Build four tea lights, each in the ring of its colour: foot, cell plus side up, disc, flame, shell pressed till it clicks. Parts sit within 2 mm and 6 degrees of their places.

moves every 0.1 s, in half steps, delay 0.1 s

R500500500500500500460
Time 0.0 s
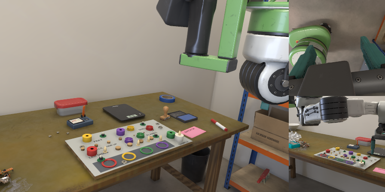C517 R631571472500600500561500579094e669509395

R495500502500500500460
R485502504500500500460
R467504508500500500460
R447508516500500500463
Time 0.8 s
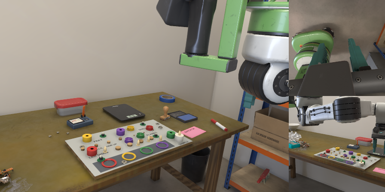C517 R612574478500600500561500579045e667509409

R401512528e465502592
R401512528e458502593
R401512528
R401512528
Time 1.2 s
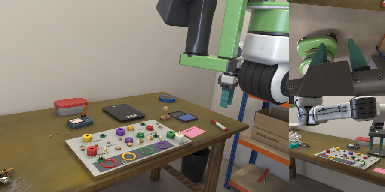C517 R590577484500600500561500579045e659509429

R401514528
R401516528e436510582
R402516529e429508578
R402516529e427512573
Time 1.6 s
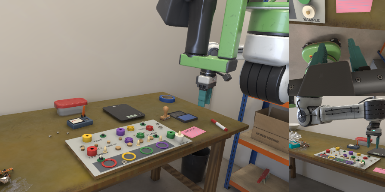C517 R568580490500600500561500579045e646511448

R403518527e423518568
R403520527e419514562
R403522527
R403526527
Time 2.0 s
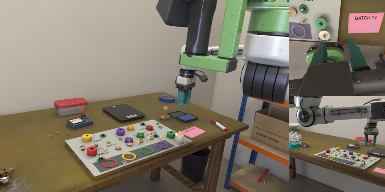C517 R547585496500600500561500579045e629514464

R405532528
R408538527
R414548524e419532531
R422560521e422534526
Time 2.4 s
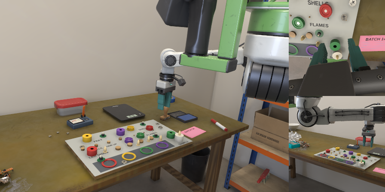C517 R526592502500600499561500579045e609521474

R439564518
R460564513
R478552507
R490536502
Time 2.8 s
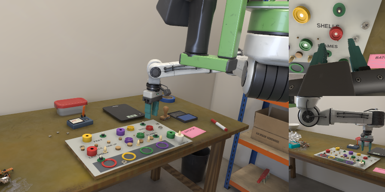C517 R515606505500600499561500579045e595529478

R497518501
hold
hold
R500498500
hold
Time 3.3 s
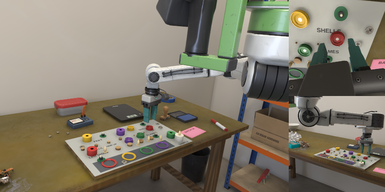C517 R514610506500600500561500579045e593533478

hold
R500498500
hold
R500498500
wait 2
R504500497
R506504496
R504518496
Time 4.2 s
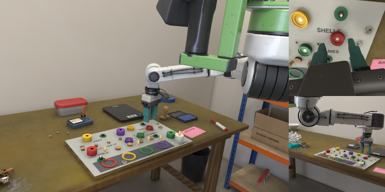C517 R514609506500600500561500579045e593532478

R501534498e496512500
R500542500
R500540500
R500526500
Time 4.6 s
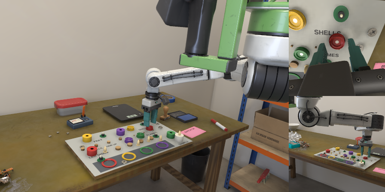C517 R514616505500600500561500579045e593535478

R500512500
hold
hold
R500500500500500500484
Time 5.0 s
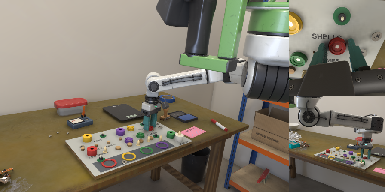C517 R514620505500600500561500579045e593538477

hold
hold
hold
hold
hold
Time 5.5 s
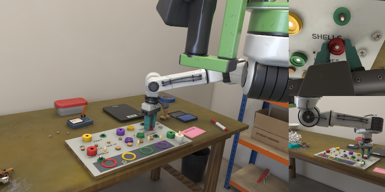C517 R514620505500600500561500579033e592538477

R501496498
R500480496500500500495
R496464489
R483458467
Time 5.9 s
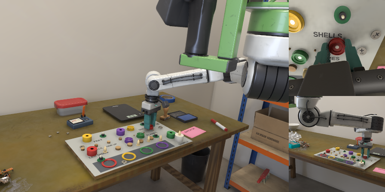C517 R514617505500600500561500579033e593537478

R469460442e489478504
R460474419e482482504
R454492405e473498504
R450502399e460510504
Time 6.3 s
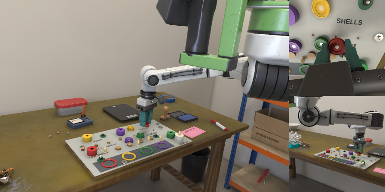C517 R507610491500600500561500579033e591533478

R449498398e455506504
R450500399
R450500399
R450500399
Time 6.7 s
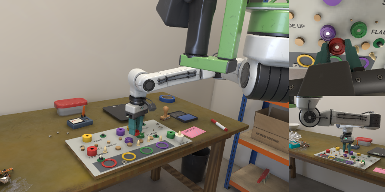C517 R496610469500600500561500579033e582535479

R450500399e430510496
R450500399e423508492
R450502399e417512487
R451514401
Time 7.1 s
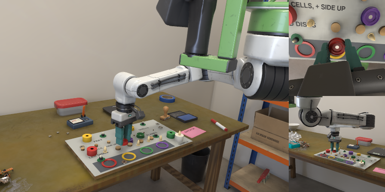C517 R485611446500600500561500579033e566537478

R456524410
R467532432
R479530458
R490518479
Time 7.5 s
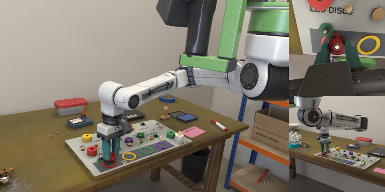C517 R477616429501600500561500579033e551543474

R498506495
hold
hold
R500504500
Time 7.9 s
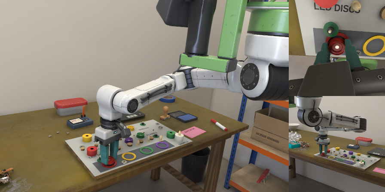C517 R476618428500600500561500579033e549546473

R500508500
R500508500
R500506500502500501510
R500504500502500501506
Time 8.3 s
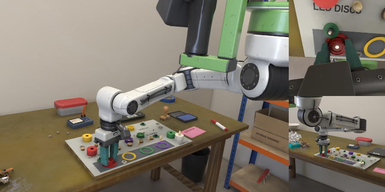C517 R476619428500600500561500579033e549546472

hold
hold
hold
hold
